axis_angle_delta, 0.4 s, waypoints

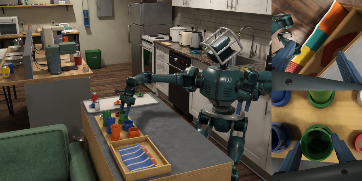R 530 -491 70, 31 -16 -94, -46 -89 0, 56. L 388 204 164, 6 -10 -99, 93 -34 9, 80. Base. Camera 1986 420 811, -82 -46 -32, -48 88 -2

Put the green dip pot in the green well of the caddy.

right position: -0.1 -0.1 -0.5; gripper: 5.0
left position: 0.0 0.0 0.0
base: 0.0 0.0 0.0
